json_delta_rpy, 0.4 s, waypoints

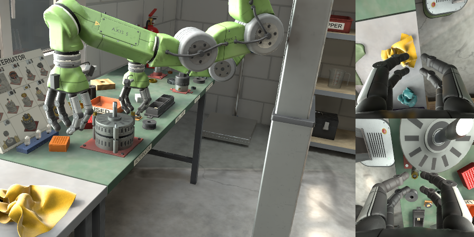R 440 -91 114, 0 0 -100, 100 4 0, 22, tips 18 -19 146, 18 19 147, -18 19 146, -18 -19 147. L 393 411 241, 0 0 -100, -99 17 0, 23, tips 18 20 147, 18 -20 147, -18 -19 147, -18 19 147. Base. Camera -106 1170 614, 27 -90 -36, -95 -31 8

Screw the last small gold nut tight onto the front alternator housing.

{"right": {"position": {"x": 0.1, "y": 0.0, "z": 30.2}, "rotation": {"roll": 0.0, "pitch": 0.0, "yaw": 0.5}, "thumb": {"thumb_x": 0.0, "thumb_y": -1.6, "thumb_z": 0.0}, "index": {"index_x": 0.0, "index_y": 1.0, "index_z": 0.0}, "middle": {"middle_x": 0.0, "middle_y": 1.4, "middle_z": 0.0}, "ring": {"ring_x": 0.0, "ring_y": -1.8, "ring_z": 0.1}}, "left": {"position": {"x": 0.0, "y": -0.1, "z": 0.0}, "grip": 0.19, "thumb": {"thumb_x": 0.0, "thumb_y": 0.0, "thumb_z": -0.4}, "index": {"index_x": 0.0, "index_y": 0.1, "index_z": 0.0}, "middle": {"middle_x": 0.0, "middle_y": -0.1, "middle_z": -0.1}, "ring": {"ring_x": 0.0, "ring_y": 0.1, "ring_z": -0.1}}}
